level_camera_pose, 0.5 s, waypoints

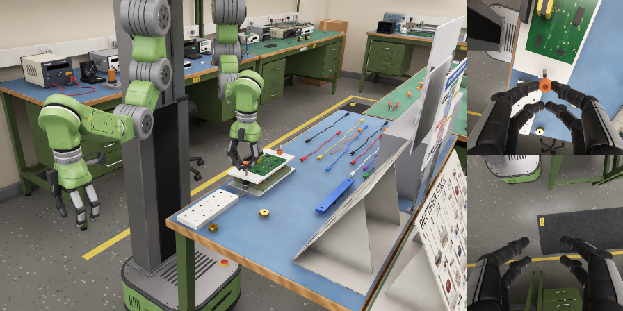R -361 546 793, 0 100 0, 77 0 -64, 49, tips 18 -33 147, 18 33 147, -18 32 146, -18 -32 147. L 50 555 1101, 0 100 0, 94 0 -35, 14, tips 19 15 147, 18 -16 146, -18 -8 144, -18 8 144. Base. Camera 1472, 1 43 90, 100 -3 0
R410637448500600500577500436049t500500500i500500500m500500500r500500500 L512639525500600500594500465014t500500500i500500500m500500500r500500500 B500500500

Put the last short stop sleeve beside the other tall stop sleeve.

Ri500500499r500500499 L513640528499600500594501465000t500497499i500505499m500498501r500503502
